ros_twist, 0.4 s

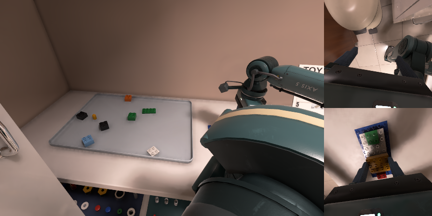R 134 -556 847, 1 -1 -100, 52 -86 1, 56. L 133 283 528, 0 13 -99, 13 -98 -13, 110. Base. Head -50 36. Camera 85 -66 1210, 52 -62 -58, -77 -64 0

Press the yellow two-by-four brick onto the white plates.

right_twist: {linear: {x: -0.003, y: 0.000, z: -0.029}, angular: {x: 0.00, y: 0.00, z: 0.00}}
right_gripper: {position: 0.045}
left_twist: {linear: {x: 0.000, y: 0.000, z: 0.000}, angular: {x: 0.00, y: 0.00, z: 0.00}}
left_gripper: {position: 0.110}
cmd_vel: {linear: {x: 0.000, y: 0.000}, angular: {z: 0.000}}
head: {pan: 0.00, tilt: 0.00}
